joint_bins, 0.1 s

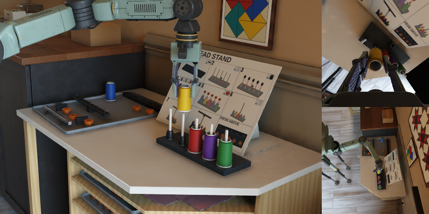R joints -8 103 88 81 77 94 72, 709 -323 193, 0 0 -100, 56 -83 0, 38. Torso joints 603. Base. Camera -231 -1182 538, 67 68 -30, 72 -69 2

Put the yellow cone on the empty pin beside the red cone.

128 125 131 130 131 125 127 0 128 128 128 128
